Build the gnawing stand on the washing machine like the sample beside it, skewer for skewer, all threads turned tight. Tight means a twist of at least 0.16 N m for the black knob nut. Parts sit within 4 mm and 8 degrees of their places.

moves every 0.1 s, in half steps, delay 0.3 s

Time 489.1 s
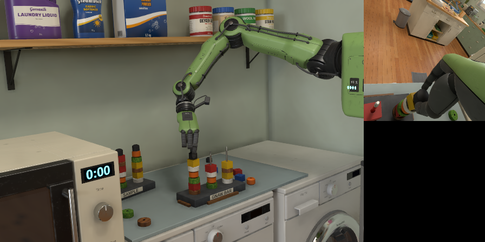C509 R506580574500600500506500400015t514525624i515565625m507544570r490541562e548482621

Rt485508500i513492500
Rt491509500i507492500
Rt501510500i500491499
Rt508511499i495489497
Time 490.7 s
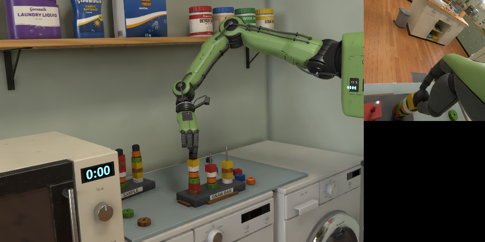C509 R506580574500600500506500400012t511527624i518564625m507544570r490541562e548482621

Rt500496500i501504500
Rt494498500i506502500
R500500500t488503500i512497500
Rt485507500i514493500
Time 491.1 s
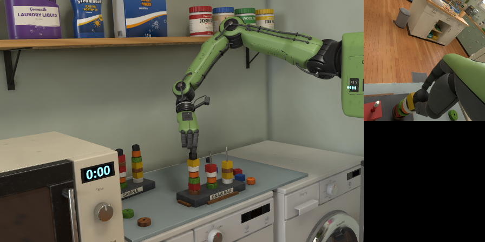C509 R506580574500600500506500400016t515524624i515567625m507544570r490541562e548482621

Rt489508500i511492500
Rt497509500i503492499
Rt505511499i496490498
Rt509512499i493488497
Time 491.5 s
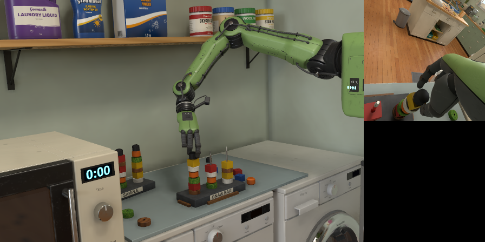C509 R506580574500600500506500400012t501527624i529564625m507544570r490541562e548482621

Rt510508500i494492498
hold
Rt511507499i495493497
Rt511507498i494493496
